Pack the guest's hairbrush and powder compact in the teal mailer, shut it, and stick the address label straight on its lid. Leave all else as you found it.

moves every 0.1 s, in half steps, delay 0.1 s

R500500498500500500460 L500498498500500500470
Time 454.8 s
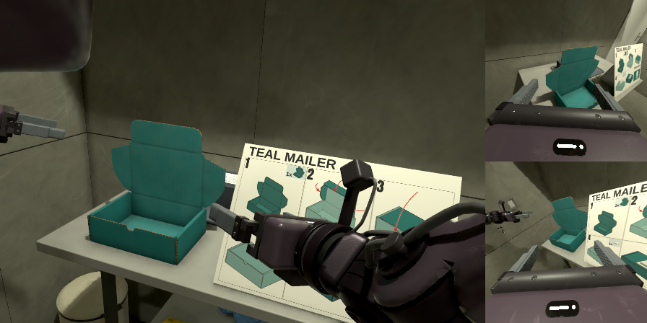C519 R501553350452518586586528542110e544473250 L397546424579528554558495419110e322455389

R511498509498496496460 L517500494491500495500
R527496525495490491460 L545500488474502487500
R546494543492484487500 L573500485459502481500
R560492557490480483500 L594502480449504476500
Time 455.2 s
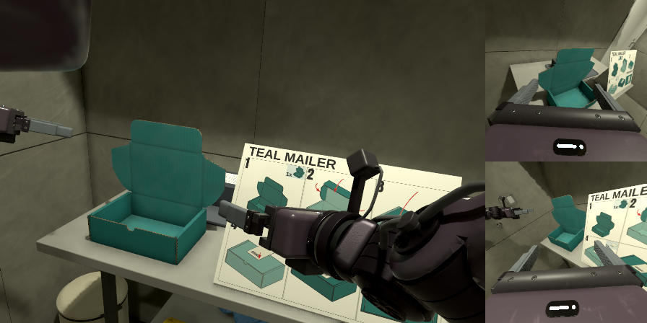C519 R505552354449523583585525546109e545472251 L404547422581530550557480420103e322456389

R564488562488476481460 L606500474443506477500
R564484562488474481460 L606496474443508479500
R562478561488474481471 L601492473447512483500
R560474559488476481500 L597488471452516488500
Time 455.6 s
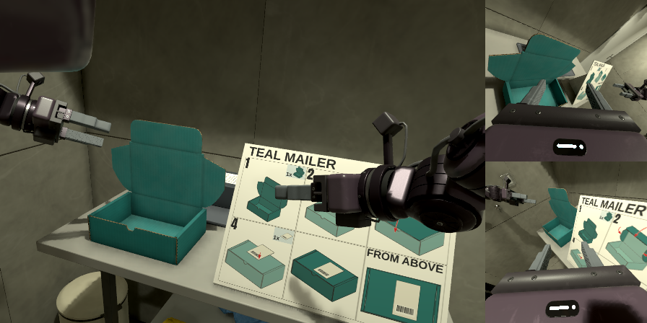C519 R520550369439537570578518559052e546477255 L427547418589533532546440435080e322461388

R558470555485476480500 L595486470457518493500
R558466555485476480500 L593484470459520497500
R559462555485478478500 L593482470462520501500
R561458551485482476500 L593480468465522507500
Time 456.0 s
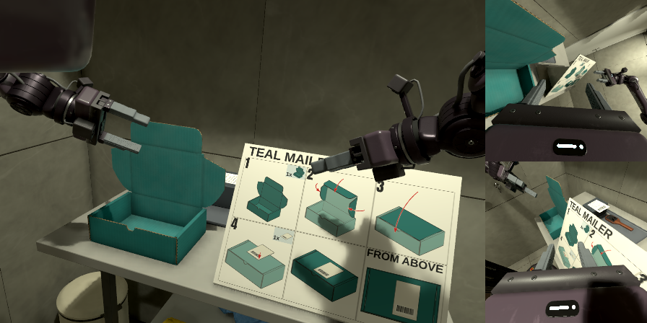C519 R535542383435555552568513572045e551486279 L452543410593536505535417456080e325476390

R561452549487484475500 L592476466467524512500
R560448547487488475500e512444607 L588474464474524517500
R562442544487492474500e509420600 L584474465478524521500
R566438542488496471500e502410593 L580474465483522526500
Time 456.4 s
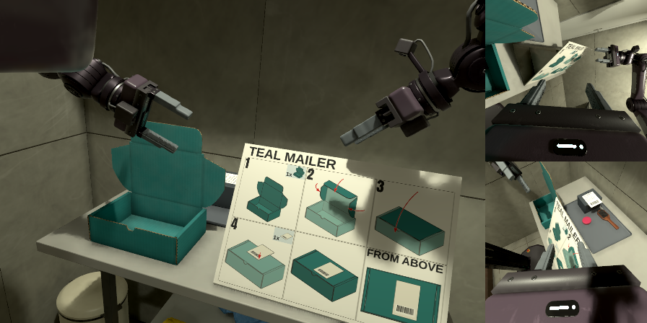C519 R550531394442571539563509577045e555474301 L473538403587545480538413468080e340494397

R563434538490498473500e491410586 L575474468488520530500
R559432537491502475500e480410581 L571474471494516533500
R552438532493504477500e475420570 L565476473501512536500
R539450523495502480500e473438558 L556478479509508535500
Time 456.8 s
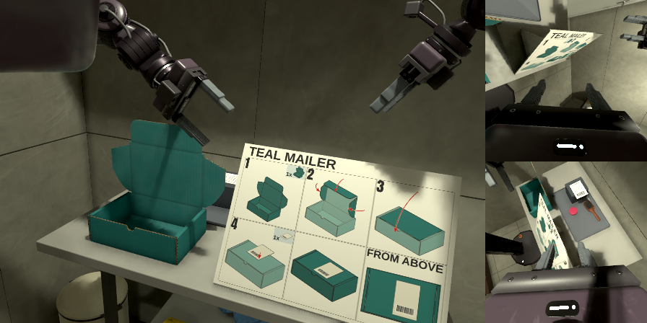C519 R564517403456583534564503577045e552455317 L489532397570564468555423467080e367498410

R524468511496502486500e476464545 L548478484513504535500
R506484503e484484530 L545478486515500534500e625448534
L543476488518498532500e619424529
R496500497 L539476493522494529500e609410520
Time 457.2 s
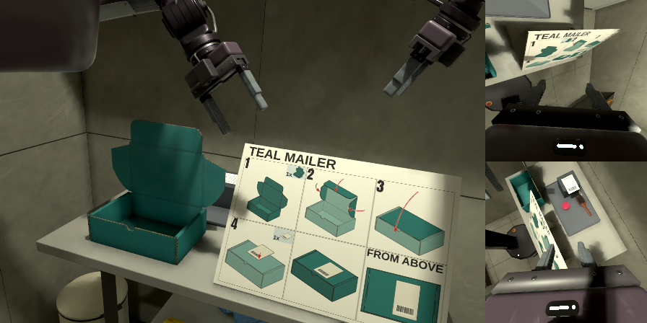C519 R567513405462586533565500576045e549450321 L499528395553581474570441460080e388491416

L536476497524490527500e602400509
L532476500525488525500e594400496
L529474502527486521500e590402482
Re494504515 L525474503528484517500e579404472
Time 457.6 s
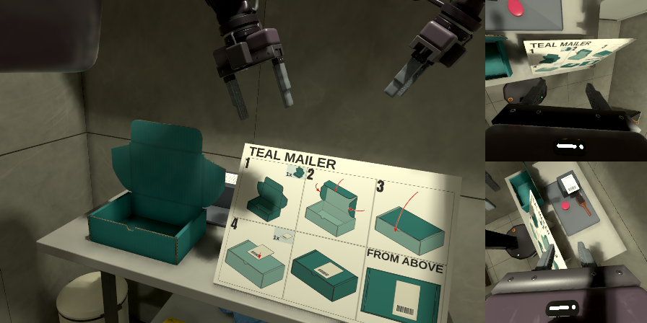C519 R568513405462586533565500576045e549450321 L509523394535594497584467457080e415465417

L523472503530482514500e579408460
L521474505530482516500e578410446
L521474505528482517500e578422433
L521474505528484515500e575436424
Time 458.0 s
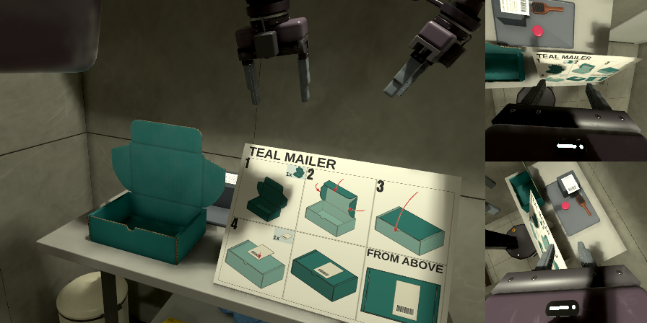C519 R568513405462586533565500576045e549450321 L515517396522595522593487464080e431445406

L519476504526486513500e565450423
L512480502519488510500e552464431
L506486501513492506500e532476450
hold
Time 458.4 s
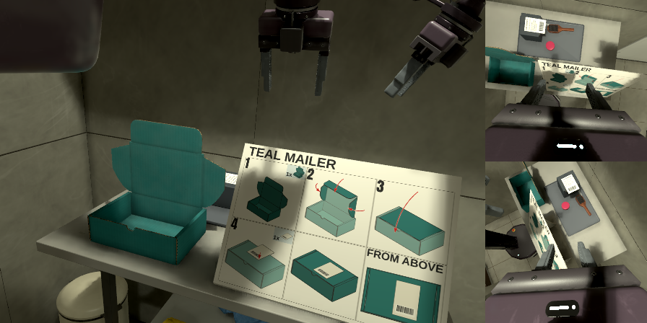C519 R568513405462586533565500576045e549450322 L519513396511592539596500472080e442436391

hold
L494498501
hold
hold
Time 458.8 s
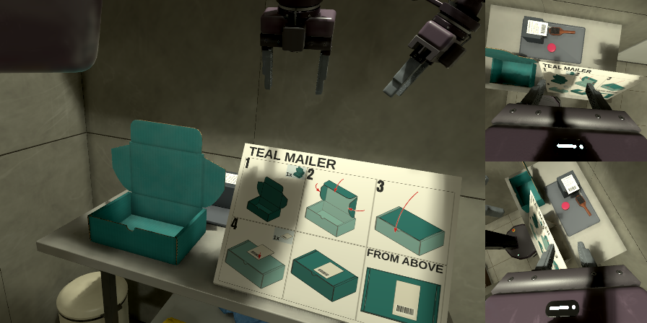C519 R567513405462586533565500576045e549450322 L518513397511591539596500472080e442435391

hold
R491498491 L496498497
R489498491 L493498495
R489498493
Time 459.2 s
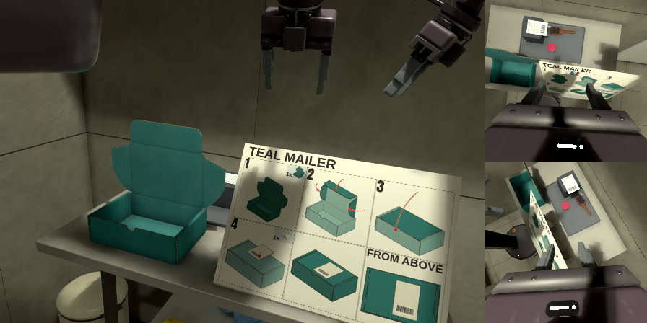C519 R567513404462586533565500576045e550450320 L519513396511591539596500472080e442435391

L494498499
hold
hold
hold
R493506495e495506511 L496506499e505510495
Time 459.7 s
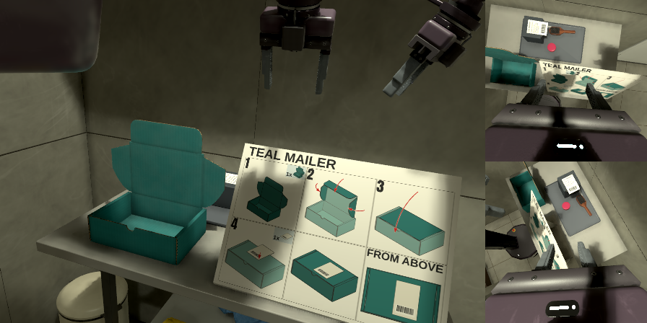C519 R567513404462586533565500576045e550450320 L518513396511591539596500472080e442435391

R493520495e495520511 L496520499e505524495
R494536497e494534513 L496534499e505538495
R494546499e494544513 L496546499e506548497
R494546499e496546513 L496548501e506550497
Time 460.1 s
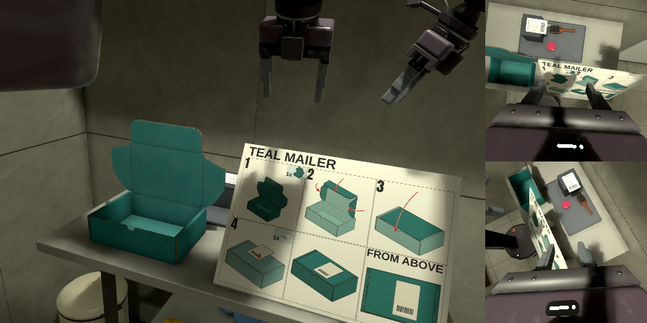C519 R567519404462586533565500576045e550457320 L518519396511591539596500472080e442442391

R496542497e495544511 L496544501e504546498
R496542497e495542511 L496540499e504546498
R494540497e494542513 L494538497e504544498
R494536497e494542513 L494536499e503544496
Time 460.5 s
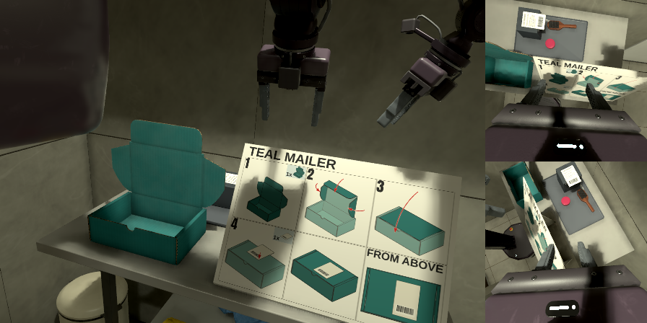C519 R567528404462586533565500576045e550464319 L518528396511591539596500472080e442450391

R494530497e494538515 L496530501e503542496
R494518497e492528515 L496518501e503530496
L496506499
hold
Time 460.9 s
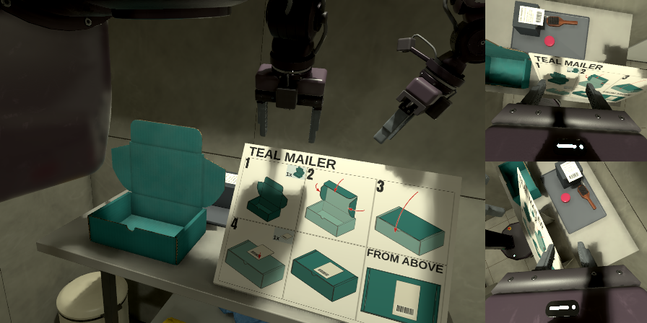C519 R567535404462586533565500576045e550472320 L518535396511591539596500472080e442457391

hold
hold
hold
B501498503
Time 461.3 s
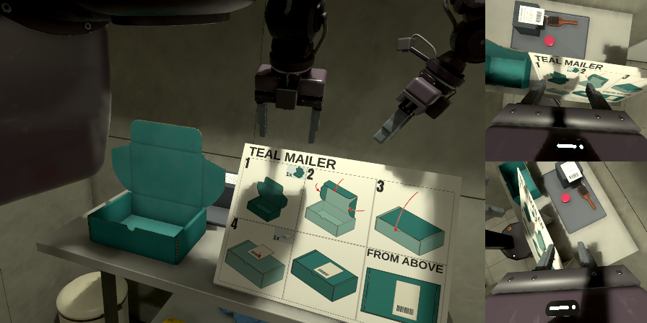C519 R567535404462586533565500576045e550472319 L518535396511591539596500472080e442457391

B505493513
B512485527
L500500502 B519477541
B525471553
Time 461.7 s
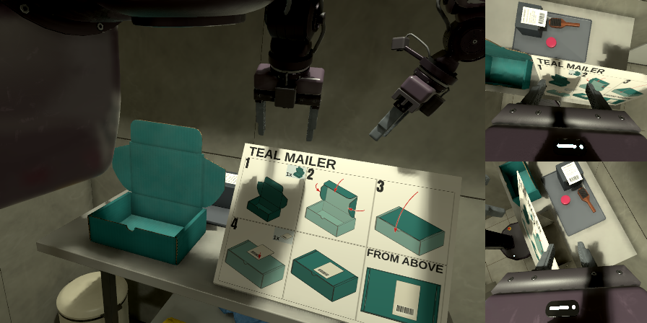C519 R565534412460586531561500580045e556472331 L517535401509591540597500478080e443458393

B529467562
B531465567
B532464569
B531465568
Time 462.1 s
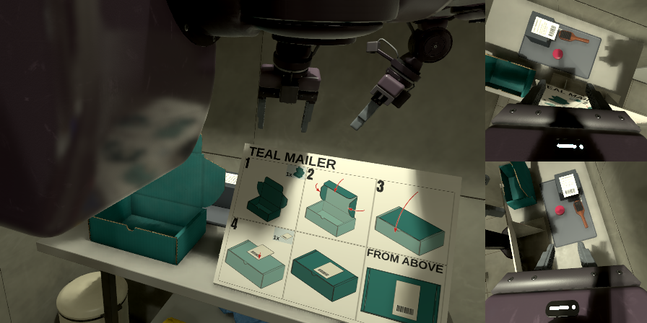C519 R562536443454586522544500590045e568472361 L518536423501592540600500497080e444457399

B528467563
B524472554
B518478542
B512485528
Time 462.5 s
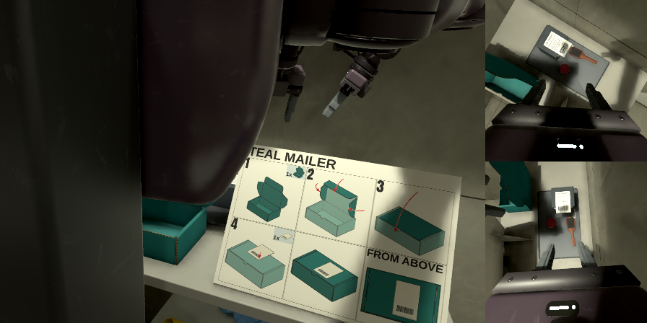C519 R552535470451586513527500596045e573472388 L512535442494592540599500515080e444457405

B506492513
hold
hold
hold
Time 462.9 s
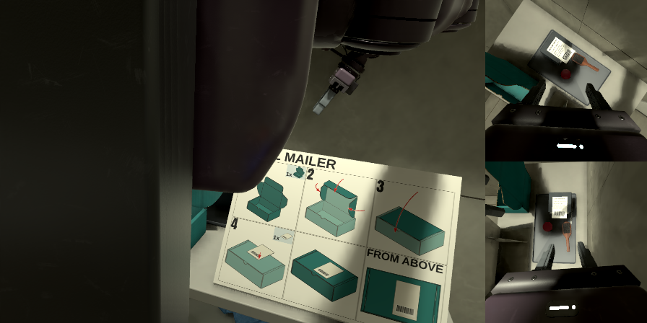C519 R550535475451586511523500597045e574472391 L510535445492591540598500519080e444457406

hold
hold
hold
hold
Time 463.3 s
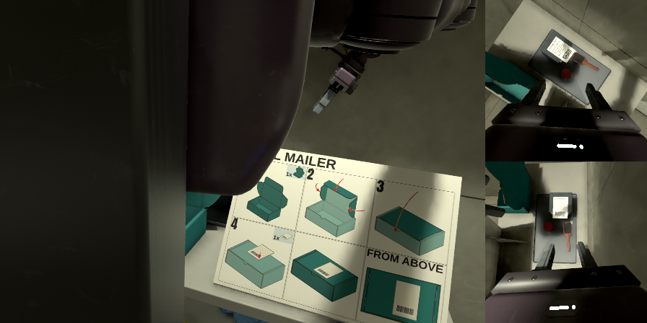C519 R550535474451586511523500597045e573472392 L510535445492591540598500519080e445457405

hold
hold
L497498497e508496495
Le510484489
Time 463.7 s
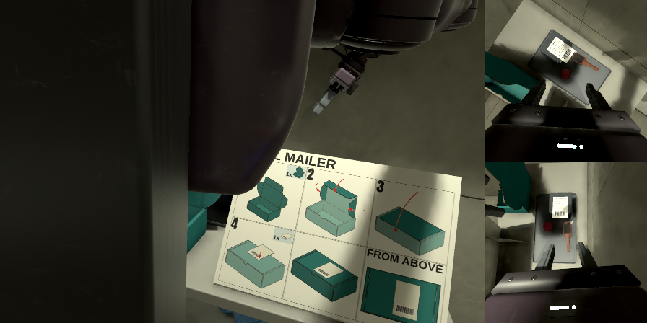C519 R550535474451586512523500597045e574472391 L510535445492591540598500519080e445457405

Le512478485
hold
hold
hold
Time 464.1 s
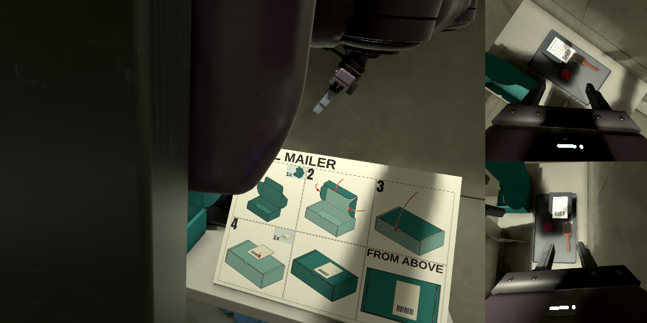C519 R550535474451586512523500597045e574472391 L510535445492591540598500519080e446453403

hold
B500498500
B498490501
B494479502
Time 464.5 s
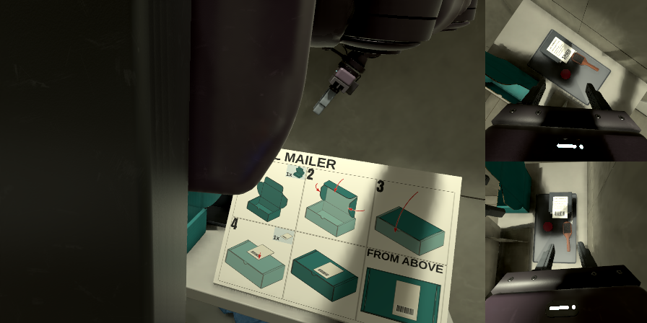C519 R550535474451587511523500597045e575472391 L511535445493592540598500519080e447453402

B492471502
B492471502
B495479501
B498491500
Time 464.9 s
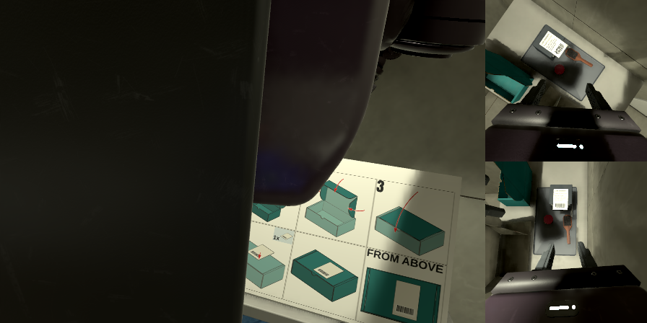C519 R562535470451586511523500597045e584472388 L523535440492591540598500520080e456453399

L479500505
hold
hold
hold
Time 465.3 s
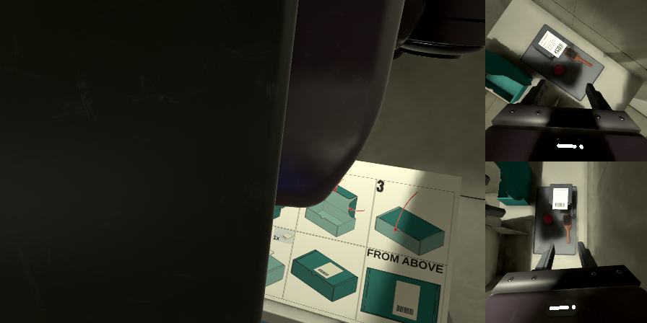C519 R560535471451587511522500598045e586472388 L521535442492592539598499520080e457453399

hold
hold
hold
hold
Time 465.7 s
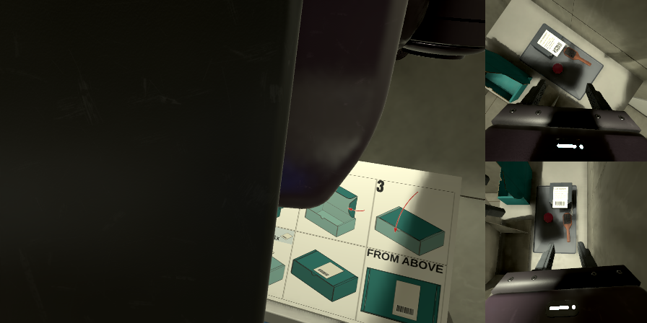C519 R563535470451586511523500597045e586472388 L524535441492591540598500519080e458453399

hold
R486520497 L485518505498504499500e499504502
R481544499e496514505 L481540512498508499500e489504507
R475566504e496516505 L470558523496512499500e479514518
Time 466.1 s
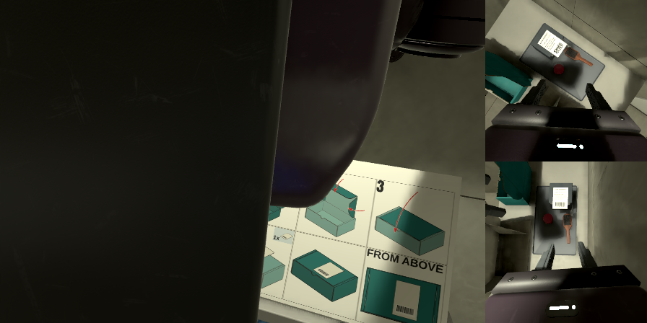C519 R559540471451586511522500597045e586474388 L520540443493592539599500517080e456453399

R466576505e490520509 L462570528496516500500e466532528
R459584506 L457576529496516499500e462548533
R459584508501502498500 L459578530494514498500
R460584509 L465580525496512499500
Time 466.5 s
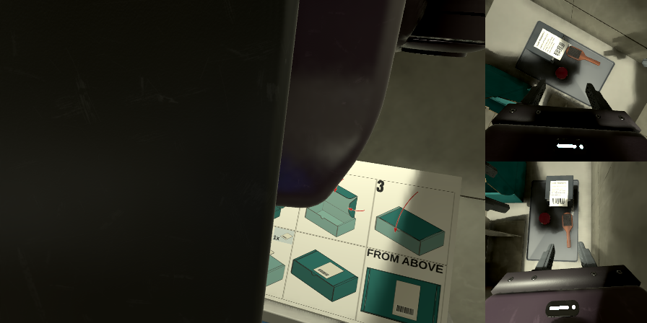C519 R552558474451587511523500597045e584480390 L512557450498593536600500505080e448461406

R462584505 L476582519498510499500
R464584504 L484586513498508499500
R464582506 L490588511e502578511
R464580506 L495586509e502584507
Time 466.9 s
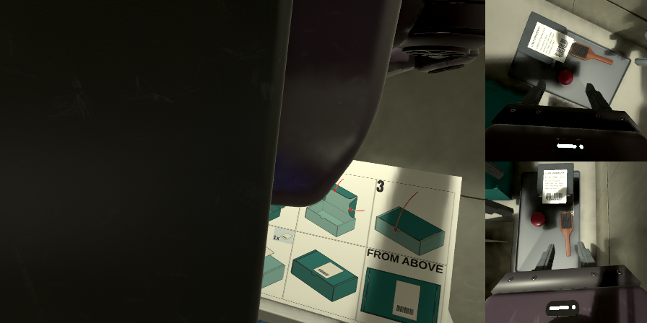C519 R544578476451587511523500597045e577491394 L509577454500594534600500499080e447475409

R464574506 L495582507
R471558504 L497564503e503570497
R481540499 L498544499501502498500e501558498
R491518497 L496522499e505528498
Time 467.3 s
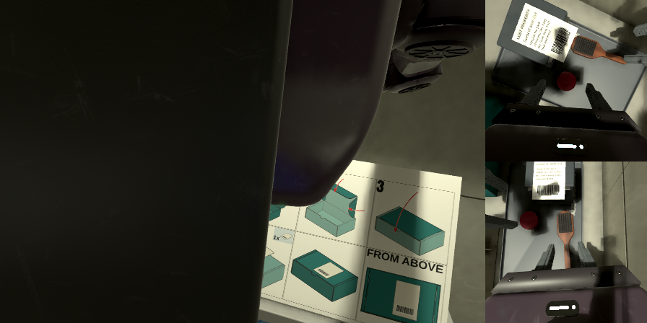C519 R539591478452587511523500597045e569498397 L508591456500594534600500499080e448486409

L499504497e507512498
hold
hold
hold
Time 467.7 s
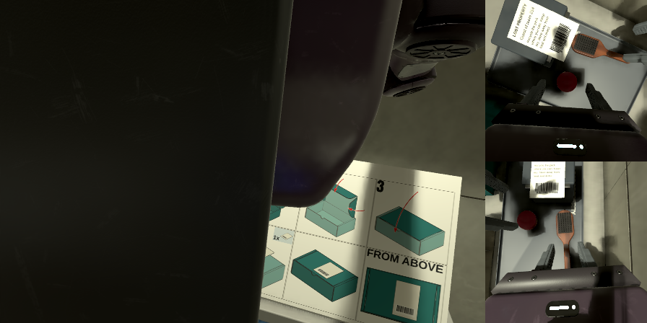C519 R538592478451587512523500597045e567500398 L508593456501594534600500499080e447490409

R496498494
R494512493500502500500 L498512499500500500500
R492538493500504500500 L501538503e517546489
R491554495500504500500 L503554503e521558484
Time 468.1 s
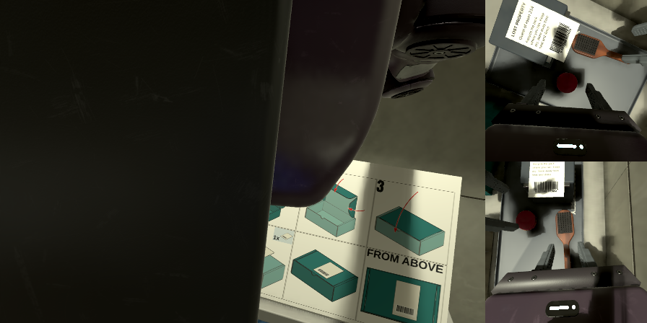C519 R538595478452587512524500597045e566500398 L508595456501594534600500499080e448491408

R491556495500504500500 L500558504e524554481
R491548495 L500550504e522550480
R491538495e453542493 L497540501e518544481
R492522493e472528494 L498526499
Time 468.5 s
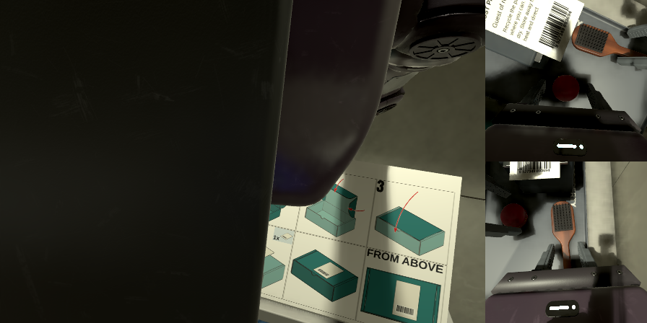C519 R536608478452587513526501596045e554510398 L509608458500594534600500499080e451502405

R495506490
R498498493
hold
R497496490501500498494 L497498497500500500494
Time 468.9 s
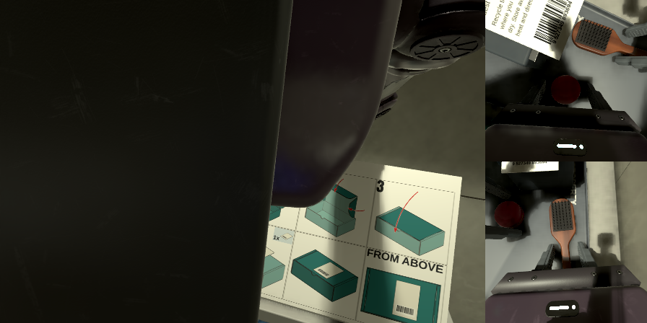C519 R536610479452587513526500596045e551514397 L509610458501594534600500499080e452505403

hold
L497498497
hold
R496496492500500500494
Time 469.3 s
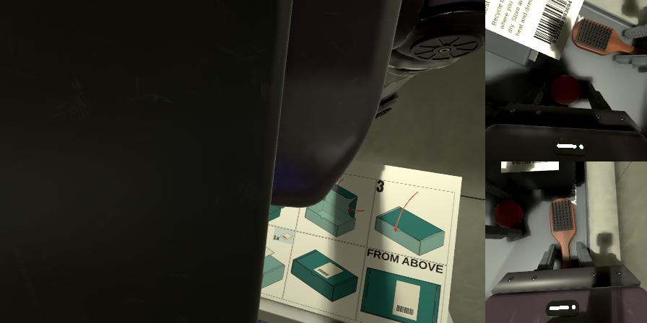C519 R536610478452587513526500596039e551513397 L509610458501594534600500499074e453505403

L496498499500500500494
R496496492500500500494
L497498497500500500494
R497496490500500500494
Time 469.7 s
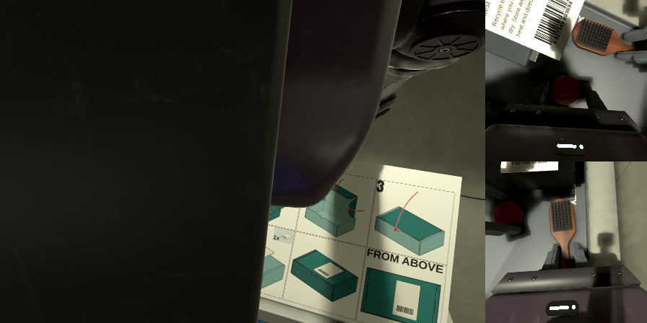C519 R536610479452587513526500597027e551514397 L509610458500594534600500499062e453505403

L497498497500500500494
R497496490500502500494
L497498497500500500494
R497496490500500500494
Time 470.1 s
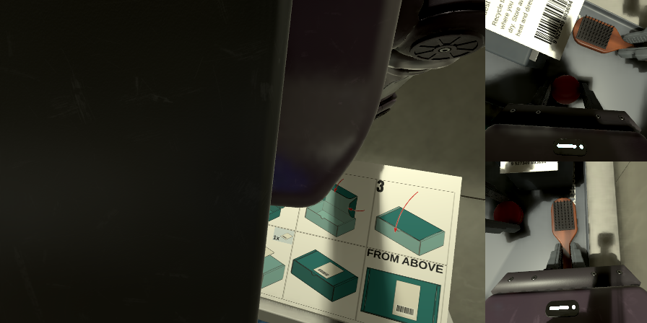C519 R536610479452587513527500596017e551513397 L509610458500594534600500499058e453505403

hold
R500482489e524480505 L497482497
R505454487e566448507 L498454493502502501500
R512420490 L496426492503504499500
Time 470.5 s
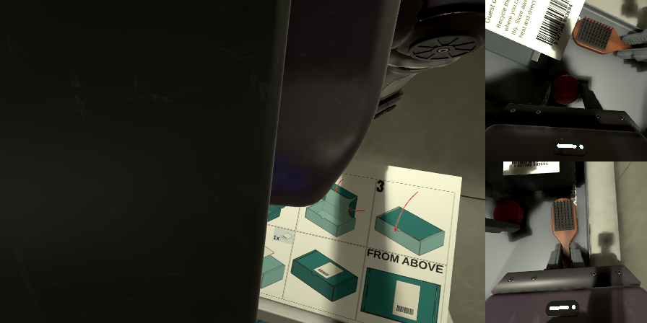C519 R536606478452587513527500596017e559507398 L509606458500594534600500498058e451502405

R516396487 L493406491503506499500
R511388481500498500500 L485396494504508500500
R508390473 L479394499507510498500
R503396463497498501500 L478394501509512499500
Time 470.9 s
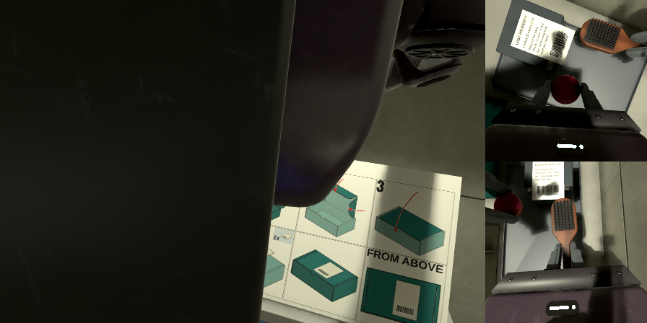C519 R540583475453587514526499596017e578491394 L507584457504592538600499492058e439488411

R498400452 L480394503509512499500
R494406440e555462456 L480394503507512498500
R490412430499498502500 L480394501507512498500
R487414425 L480394501509512499500e462442494
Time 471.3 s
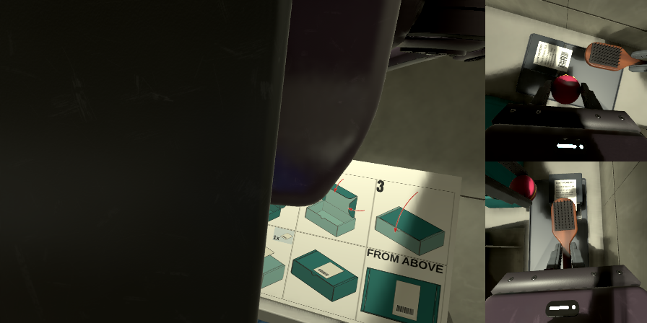C519 R539562463452587513526499597017e593481382 L503560458509590543598499482058e428475411

R487416425497498501500 L480394501509512499500e466438489
R487418427 L480396501507512498500e464446487
R486420429 L480398503507512498500
R488428436498498499500 L483410505507510498500
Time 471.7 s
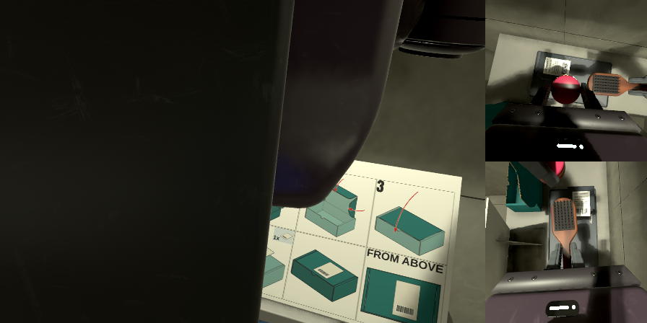C519 R537544447452587513525500597017e603475370 L499537459514587548596499473058e418462408

R491444450 L487432501506508500500
R493466467497498501500 L492458499
R494486487 L496482500500502500500
hold
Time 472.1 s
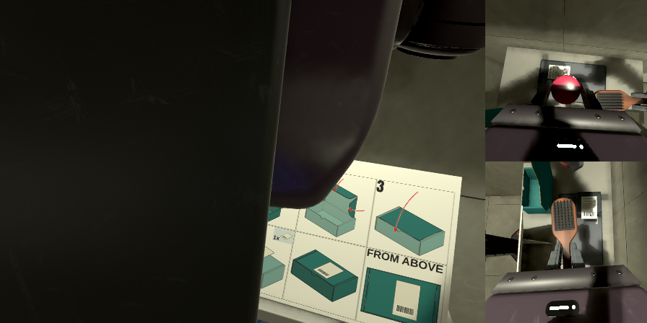C519 R536536440452587512524500597017e605473365 L497527459516585550595500469058e415457407

hold
R497498497
hold
hold
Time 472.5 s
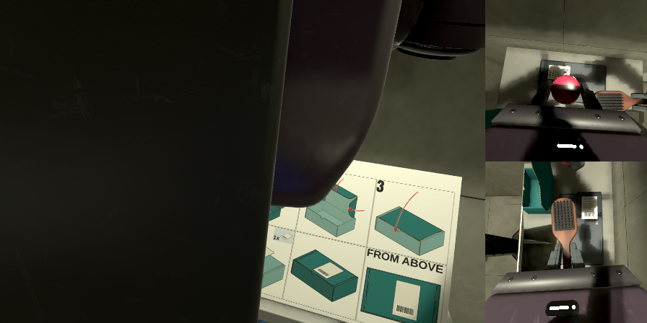C519 R536536440452587511524501597017e605473365 L497527459516585549595500469058e415458407

R498496499
hold
hold
L497498497
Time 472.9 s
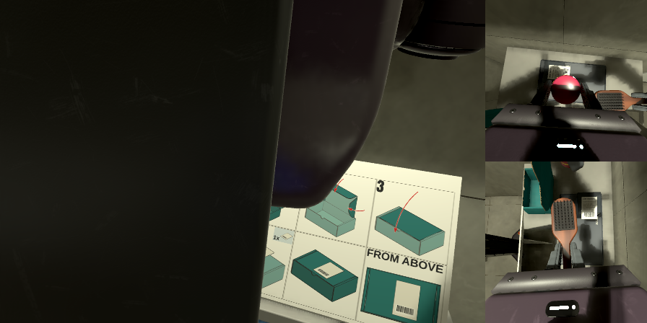C519 R536536440452587511524501597017e605473366 L497527459516585549595500469058e415458407

R497496497
B500500499
B498505497
B494514493
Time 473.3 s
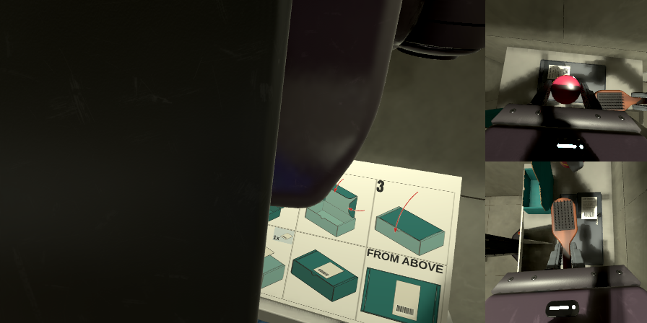C519 R536535440452587511524501597017e605473366 L497527459516585549595500468058e415457407

B490524489
B487533485
B483541481
B481548478
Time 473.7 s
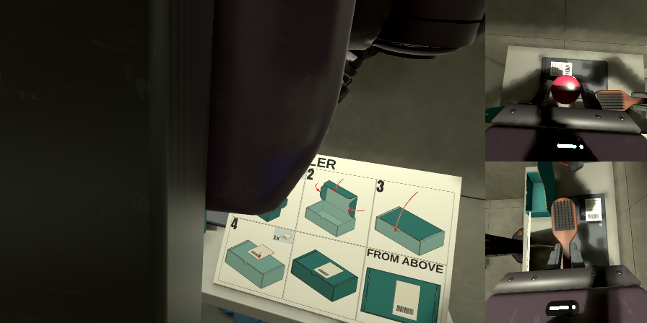C519 R527535433452587514528501596017e592473355 L489527453519585549593500464058e404457405

B479553475
B478557473
B476560471
B476561471
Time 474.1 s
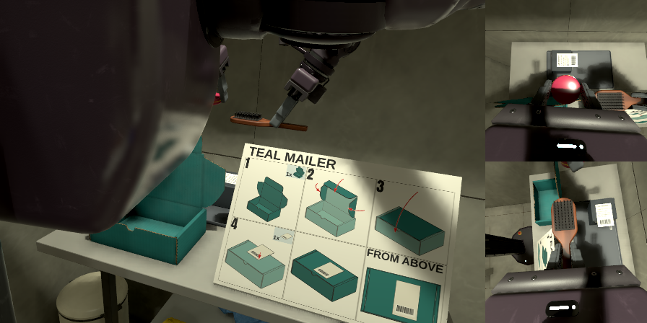C519 R511535420453587518536501593017e569473337 L475527444522585547590500456058e386457403

R497498497 B477560472
B478558473
L500500500 B479554475
B481548477
